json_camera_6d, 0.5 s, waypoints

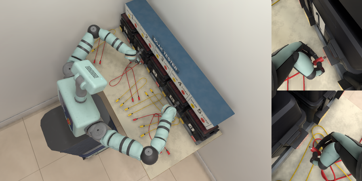R 234 157 1255, -9 -27 96, 42 86 28, 1, tips 14 29 90, 16 48 92, 5 38 53. L 32 -212 1399, 61 49 63, 47 42 -78, 3, tips 15 -26 90, 16 -46 92, 6 -38 52. Base. Camera 1265, 2 -38 -93
{"right": {"position": [0.234, 0.157, 1.255], "rotation": [0.901, -0.432, -0.040, 0.425, 0.859, 0.284], "gripper": 0.001, "thumb": [0.014, 0.029, 0.090], "index": [0.016, 0.048, 0.092], "middle": [0.005, 0.038, 0.053]}, "left": {"position": [0.032, -0.212, 1.399], "rotation": [0.641, -0.767, -0.022, 0.471, 0.415, -0.778], "gripper": 0.003, "thumb": [0.015, -0.026, 0.090], "index": [0.016, -0.046, 0.092], "middle": [0.006, -0.038, 0.052]}, "base": [0.000, 0.000, 0.000]}

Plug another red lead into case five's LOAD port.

{"right": {"position": [0.244, 0.152, 1.256], "rotation": [0.900, -0.433, -0.047, 0.427, 0.858, 0.284], "gripper": 0.000, "thumb": [0.017, 0.050, 0.076], "index": [0.020, 0.026, 0.074], "middle": [0.005, 0.037, 0.053]}, "left": {"position": [0.037, -0.214, 1.399], "rotation": [0.641, -0.767, -0.023, 0.470, 0.416, -0.779], "gripper": 0.000, "thumb": [0.016, -0.040, 0.084], "index": [0.019, -0.032, 0.081], "middle": [0.006, -0.038, 0.052]}, "base": [0.000, 0.000, 0.000]}
